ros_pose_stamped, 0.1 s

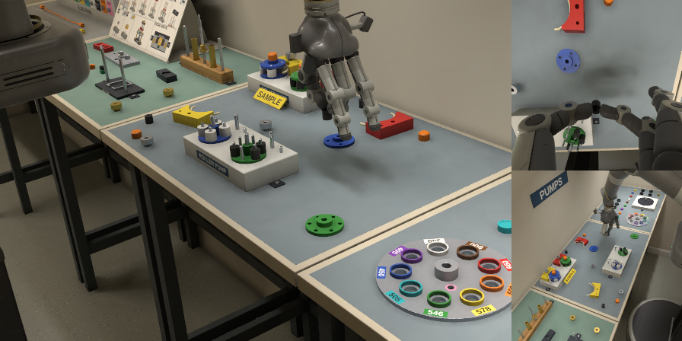R 563 -123 113, 1 0 -100, -9 -100 0, 10, tips 0 -19 158, 30 97 176, 0 15 160, -30 97 175. Base. Camera -175 -1113 602, 45 78 -44, 84 -54 -10
pose: {position: {x: 0.5634, y: -0.1233, z: 0.1135}, orientation: {x: -0.999, y: 0.045, z: -0.006, w: 0.000}}
gripper: {position: 0.0098}
thumb: {thumb_x: 0.0000, thumb_y: -0.0186, thumb_z: 0.1583}
index: {index_x: 0.0303, index_y: 0.0968, index_z: 0.1756}
middle: {middle_x: 0.0000, middle_y: 0.0145, middle_z: 0.1602}
ring: {ring_x: -0.0303, ring_y: 0.0970, ring_z: 0.1753}
base: {forward: 0.0000, left: 0.0000, turn_left: 0.000}

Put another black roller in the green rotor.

pose: {position: {x: 0.5045, y: -0.1014, z: 0.1175}, orientation: {x: -0.997, y: -0.082, z: 0.000, w: 0.000}}
gripper: {position: 0.0000}
thumb: {thumb_x: 0.0000, thumb_y: -0.0109, thumb_z: 0.1541}
index: {index_x: 0.0303, index_y: 0.0943, index_z: 0.1763}
middle: {middle_x: 0.0000, middle_y: 0.0031, middle_z: 0.1544}
ring: {ring_x: -0.0303, ring_y: 0.0945, ring_z: 0.1761}
